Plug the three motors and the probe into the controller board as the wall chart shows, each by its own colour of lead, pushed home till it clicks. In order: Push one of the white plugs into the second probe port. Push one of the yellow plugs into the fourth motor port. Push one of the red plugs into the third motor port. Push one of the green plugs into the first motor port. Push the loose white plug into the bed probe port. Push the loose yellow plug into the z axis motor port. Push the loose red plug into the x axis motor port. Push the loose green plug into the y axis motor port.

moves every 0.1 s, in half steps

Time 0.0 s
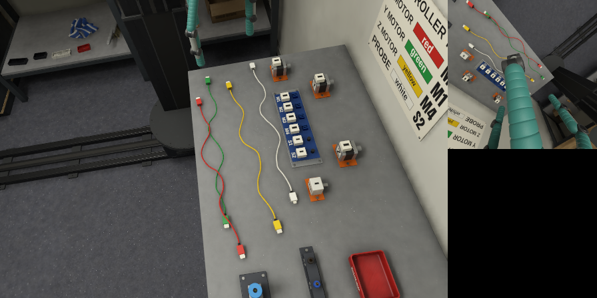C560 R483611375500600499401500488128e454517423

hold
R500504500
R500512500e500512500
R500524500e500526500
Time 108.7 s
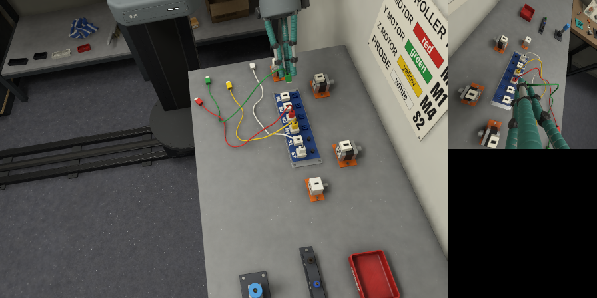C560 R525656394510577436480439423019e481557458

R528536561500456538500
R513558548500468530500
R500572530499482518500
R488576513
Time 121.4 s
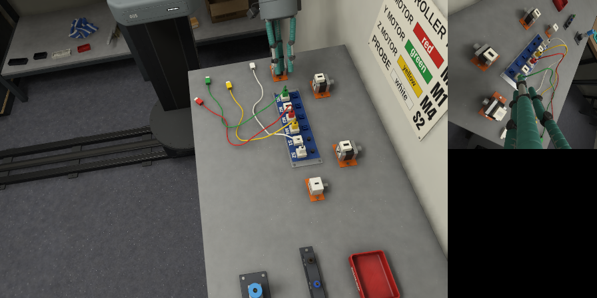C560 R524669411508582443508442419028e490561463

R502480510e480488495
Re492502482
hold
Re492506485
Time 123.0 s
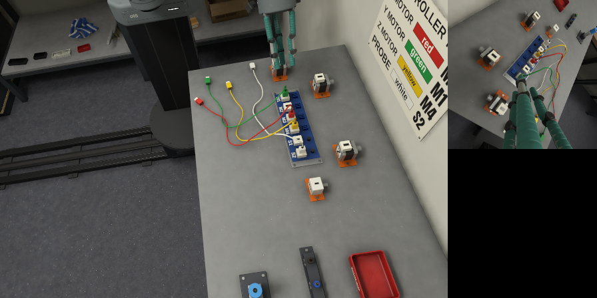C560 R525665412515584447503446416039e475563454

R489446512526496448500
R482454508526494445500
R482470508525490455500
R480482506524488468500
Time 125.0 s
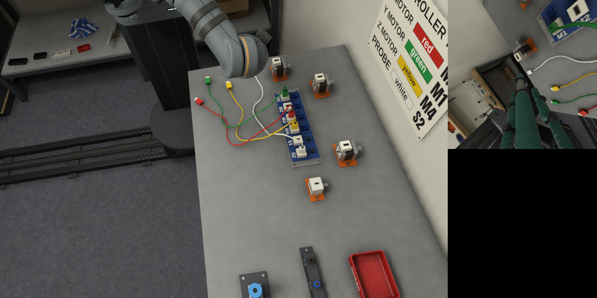C560 R504665417509569572523569431045e458589403

R498552526511482551500
R497564530517488540500
R494560527515494525500
R497546521
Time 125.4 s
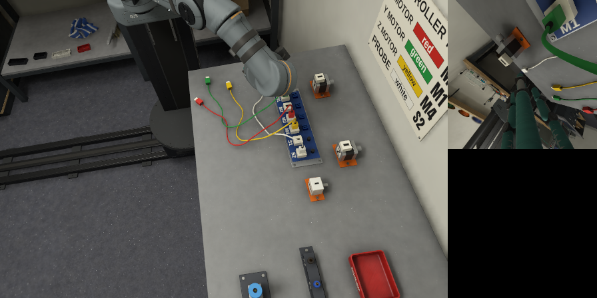C560 R503677423487560579510580441045e475608403

R496526513
hold
hold
hold
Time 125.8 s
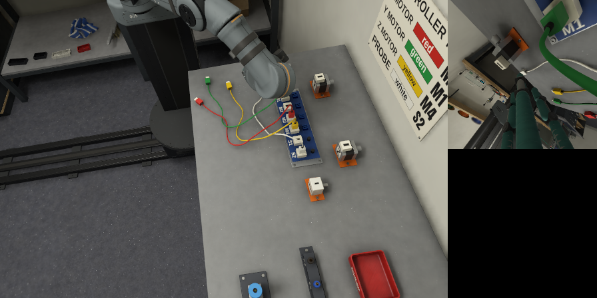C560 R503679424487560579510580441045e476609403

R500512511500500500484
R500526527
R502536537500498500500
R502540540
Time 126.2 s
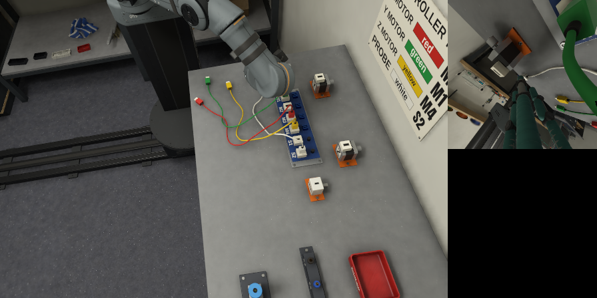C560 R504685430486560579511580441030e476610405

R500534530
R498524517500500500495
R499514507
R500508503
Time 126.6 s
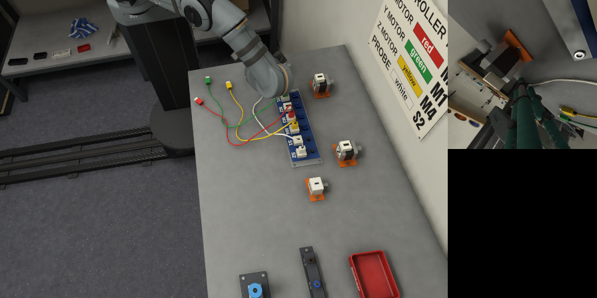C560 R503690434486560579510580441024e477612407

hold
hold
R500502500500500500483
hold
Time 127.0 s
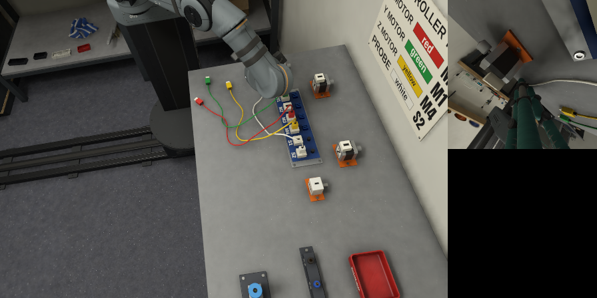C560 R503690434486560579511580441021e477612407

hold
hold
hold
hold
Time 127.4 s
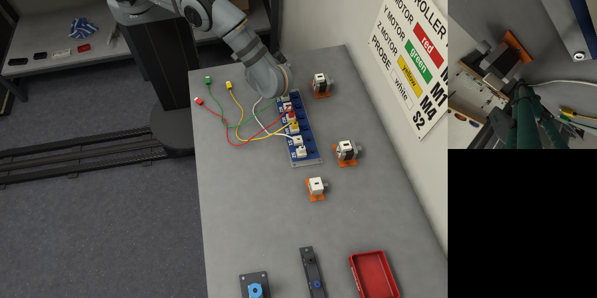C560 R503690434486560579511580441019e477612407

hold
hold
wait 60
R501480490
R506456479497500500500
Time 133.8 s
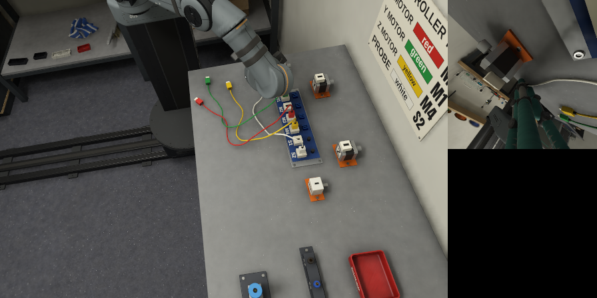C560 R504689433486560579511580441019e477611406

R511430461491500498500
R515414451486500495500
R515406443474504484500
R516404438463506472500
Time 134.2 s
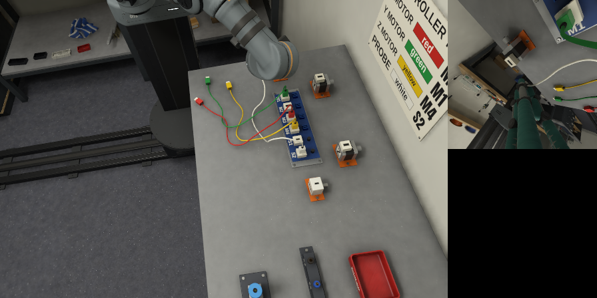C560 R507671422491570571514571431019e473597407

R516412433462510462500e413400521
R518428427464514456500
R525450417467518456500
R531468404466522458500
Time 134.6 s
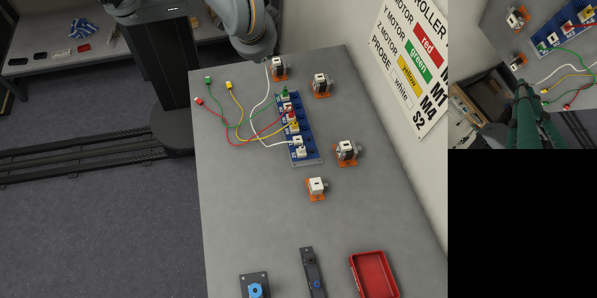C560 R511655406521586547523542412019e454578411

R537486395462524465500
R541498388459526473500
R543504385456524489500
R545506384452522505500
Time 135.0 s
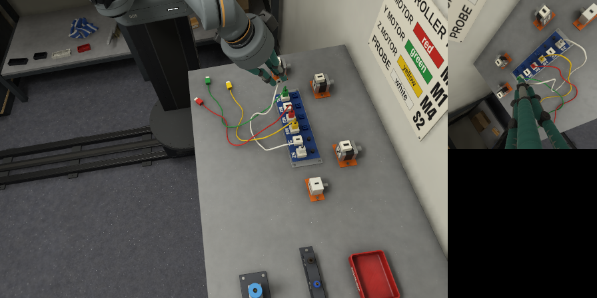C560 R518653382543589515512511401019e446575412

R543508388450516522500
R544508391449512532500
R542508392448510536500
R540508395446508535500
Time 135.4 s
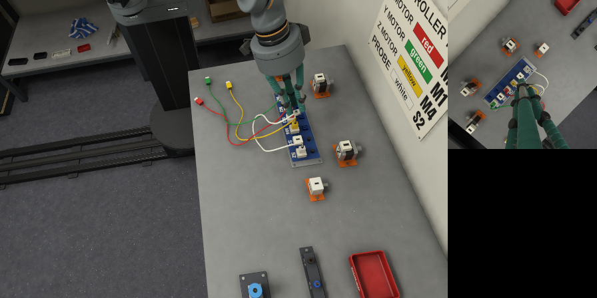C560 R527654358524595479505477403019e465580412

R539506392445504531500
R538508391447502525500
R534522401457502515500
R529538418469502507500
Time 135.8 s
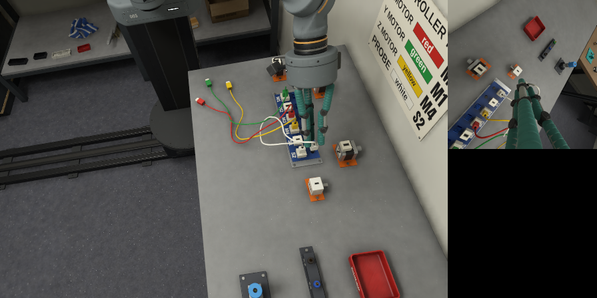C560 R534656336507585447509447416019e484595413

R520558440482500502500
R514572461
R508568483
R503554497497500500500
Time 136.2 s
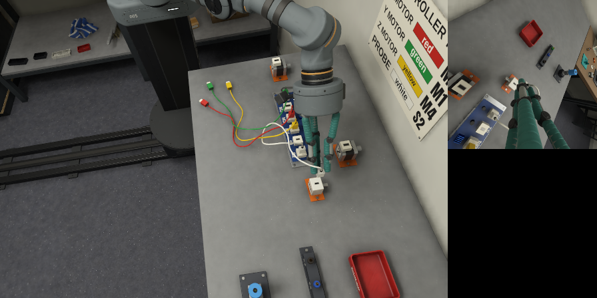C560 R537669327506580441510440420019e489609411

R499530501e496520496
hold
R500502500
hold
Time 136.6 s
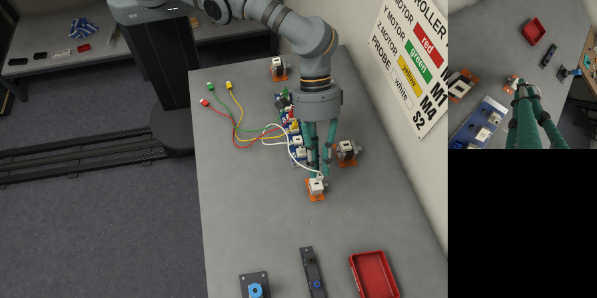C560 R537672327506580440510440421019e489612411

hold
hold
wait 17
R500502500
R500506500
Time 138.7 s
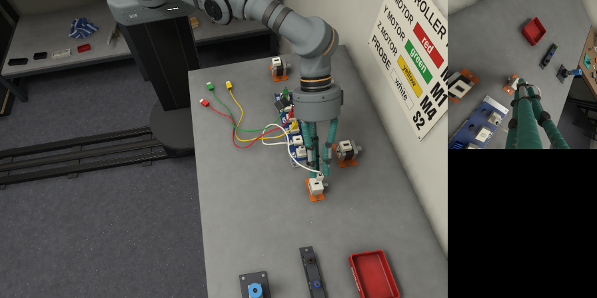C560 R537673327506580440510440421019e489612411

R500510500
R500510500
R499510501
R497510500
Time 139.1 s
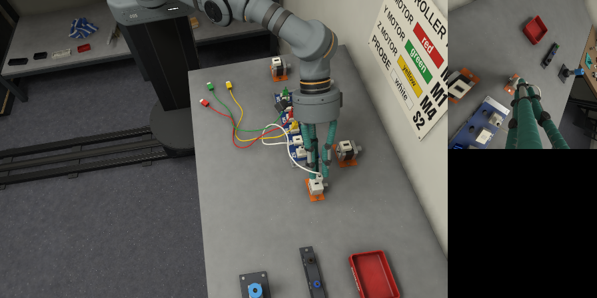C560 R537675327506580440510440421019e489613411

R499510499
R500510500500500500500
R501508501
R501508501
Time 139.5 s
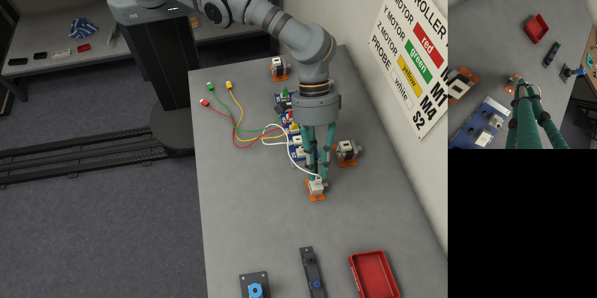C560 R537677327506580440510439421019e488614411

R500510500
R500510500
R500512500
R499514499
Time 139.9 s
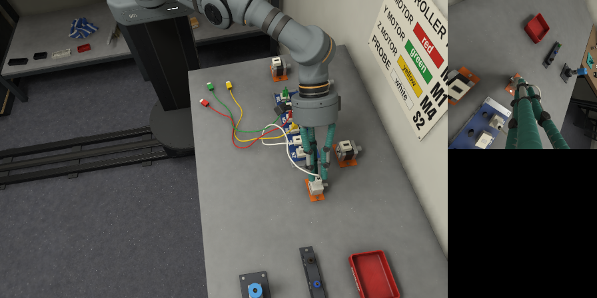C560 R537678327506579439510439421019e488615411

R499516499
R497520500
R497524500
R497526500
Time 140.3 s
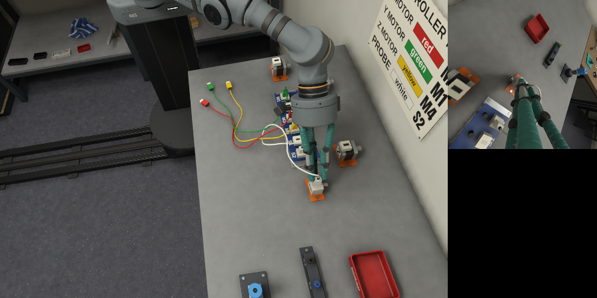C560 R537679327506579438509438422019e488616411

R497528500
R496532499
hold
R496528502
hold
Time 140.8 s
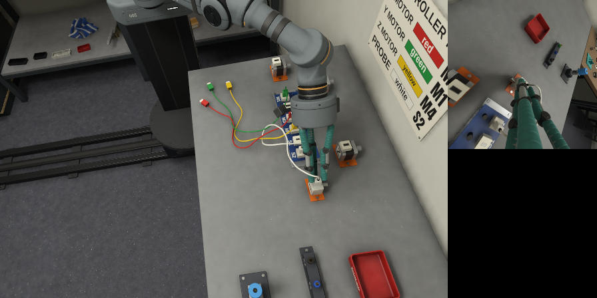C560 R537680327507578438509438422019e488617411

hold
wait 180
R496526502
R497518500
R499510501
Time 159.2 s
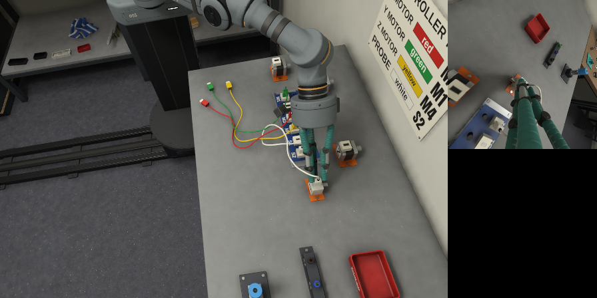C560 R537680327506579438509438422019e488617411

R500504500
R500500500503500503510
R500500500501500501509
hold
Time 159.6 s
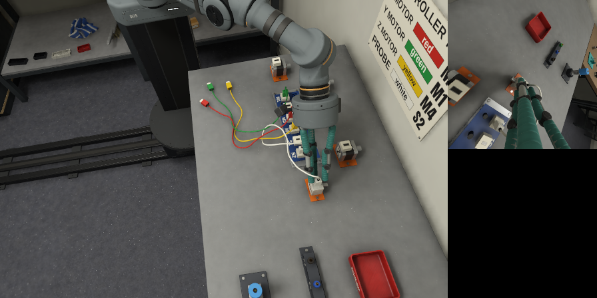C560 R537680327506580440510439421027e489616411

hold
hold
hold
R499482513
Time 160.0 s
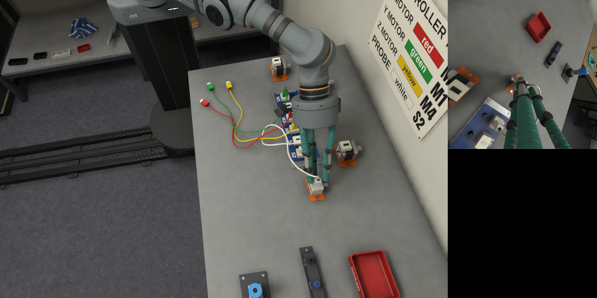C560 R537679327505580440510440421028e489616411

R497460527
R493434537
R489418544506500500517
R477414555520500505500e481424512
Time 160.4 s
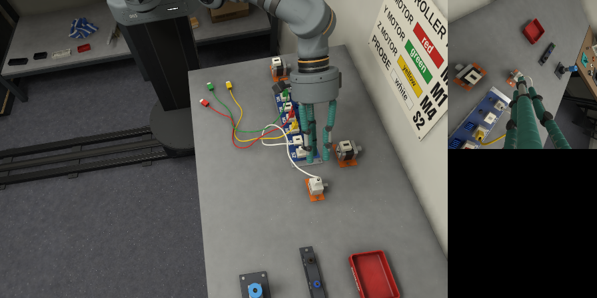C560 R536664336506581442510442419030e484603413

R459424565536498508500
R444448579547498508500
R429474589551498509500
R420488592553496511500
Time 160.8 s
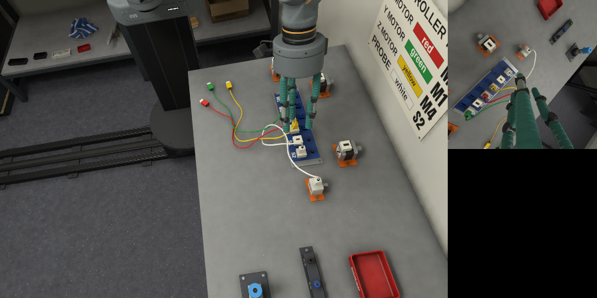C560 R523654353502596471514471405045e478587413

R417494593554496512500
R420498592556496510500
R420498592556496510500
R419498591556498510500
